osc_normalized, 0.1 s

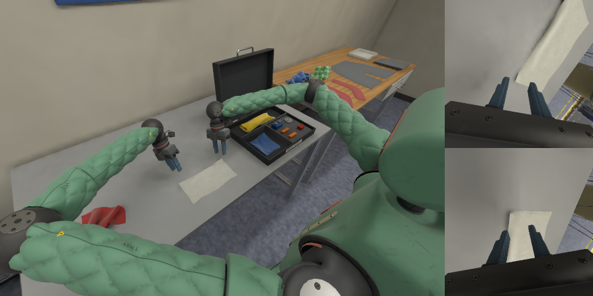R 681 -54 72, -36 12 -93, -90 -32 31, 36. L 720 176 73, -42 -16 -89, -84 -30 45, 36. Base. Camera 144 409 772, 54 -48 -69, -64 -77 4

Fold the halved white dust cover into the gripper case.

[-0.030, 0.006, 0.028, 0.030, -0.084, 0.059, 0.32, 0.003, -0.011, 0.031, 0.035, -0.057, 0.059, 0.32, 0.000, 0.000, 0.000]
